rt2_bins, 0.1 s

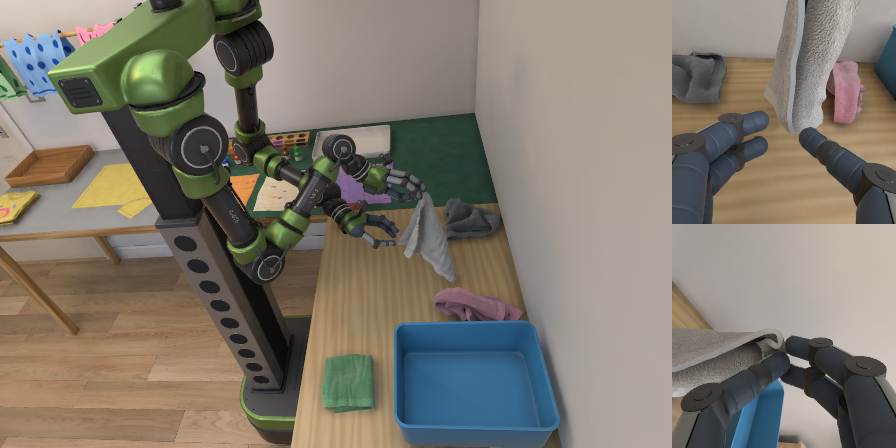R 510 -29 325, 91 -33 -24, 16 -24 96, 0, tips 0 -4 142, 12 9 146, -12 3 143. L 426 4 143, 88 -10 -47, -11 -99 0, 24, tips 0 21 145, 12 -20 146, -12 -20 146. Base. Camera 508 -933 1062, -18 73 -66, 98 9 -17

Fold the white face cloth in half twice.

0 128 128 128 128 128 128 255 128 128 128 128 128 128 128 128 128 130 127 127 128 128 128 209 128 128 128 128 128 128 128 128 128 128 128 128
